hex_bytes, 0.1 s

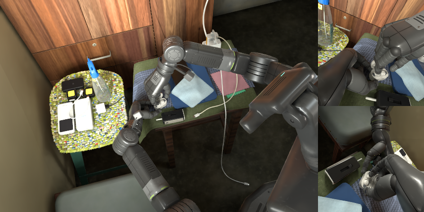R -75 1063 627, 11 99 4, -80 11 -59, 16, tips 15 26 125, 15 69 125, 6 43 74, -10 40 66, -22 39 60. L -101 1090 610, 72 53 45, 55 -5 -83, 12, tips 14 -29 124, 15 -66 125, 6 -45 62, -10 -43 56, -22 -42 51. Camera 1633, -7 87 49, 100 8 0

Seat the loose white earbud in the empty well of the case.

7E9800807800800800D7D800800800800800800800800800800800800800800800800800800800800800FFF800800800800800800800800800800800800800800800
